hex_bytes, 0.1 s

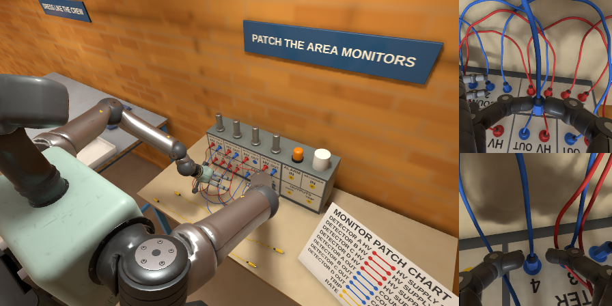R 104 1007 801, 21 83 52, -83 -13 54, 22, tips 0 -21 128, 23 105 127, 0 18 131, -23 100 132. L -156 919 825, 37 82 44, -81 5 59, 9, tips 0 17 130, 23 -88 141, 0 -9 131, -23 -77 145. Base. Camera 1071, -6 68 73, 100 9 0

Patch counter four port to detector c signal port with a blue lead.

800800800800800800D488008008008007D283B800800800800800800800800800800800800FF3800800800800800800800800800800800800800800800
